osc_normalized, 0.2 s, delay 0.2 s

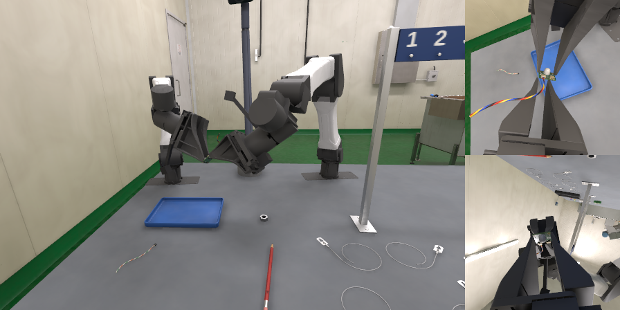R 330 -142 178, 57 78 -27, -80 45 -40, 24. L 348 -110 194, -17 -77 -62, -80 47 -37, 13. Camera 900 -64 369, -95 0 -31, 1 100 -3

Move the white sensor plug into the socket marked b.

[0.002, -0.003, -0.003, -0.002, 0.002, -0.005, 0.63, -0.006, -0.023, -0.005, -0.006, -0.013, 0.001, 0.72]
